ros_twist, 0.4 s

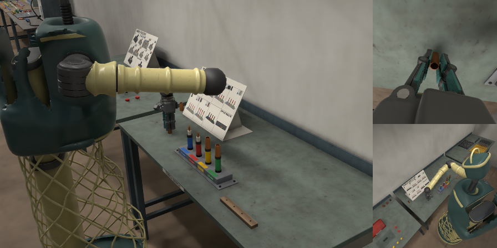R 445 235 44, 0 0 -100, 22 -98 0, 21. Base. Camera 252 -1682 957, 13 89 -43, 98 -17 -5

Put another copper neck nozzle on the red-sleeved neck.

twist: {linear: {x: -0.001, y: 0.001, z: 0.060}, angular: {x: 0.00, y: 0.00, z: 0.00}}
gripper: {position: 0.011}
cmd_vel: {linear: {x: 0.000, y: 0.000}, angular: {z: 0.000}}
